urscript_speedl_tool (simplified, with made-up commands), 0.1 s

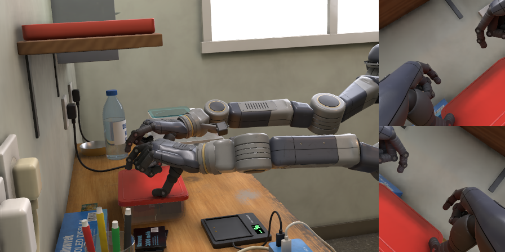R -134 319 1058, -61 71 -35, -62 -70 -35, 37, tips 16 13 119, 15 87 120, 6 43 74, -10 40 66, -22 39 60. L -111 317 901, -69 70 16, 68 71 -18, 40, tips 14 -10 119, 15 -87 120, 6 -44 74, -10 -40 66, -21 -39 60. Camera 409, -1 23 97, 100 5 0

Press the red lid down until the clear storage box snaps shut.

right: speedl(in_tool([-0.010, 0.064, -0.059, 0.00, 0.00, 0.00]), a=5)
right: rq_move(94)
right: set_thumb([0.000, -0.006, -0.013])
right: set_index([0.000, 0.000, 0.000])
right: set_middle([0.000, 0.000, 0.000])
right: set_ring([0.000, 0.000, 0.000])
right: set_little([0.000, 0.000, 0.000])
left: speedl(in_tool([-0.007, -0.067, -0.058, 0.00, 0.00, 0.00]), a=5)
left: rq_move(104)
left: set_thumb([0.005, 0.010, -0.012])
left: set_index([0.000, 0.000, 0.000])
left: set_middle([0.000, 0.000, 0.000])
left: set_ring([0.000, 0.000, 0.000])
left: set_little([0.000, 0.000, 0.000])
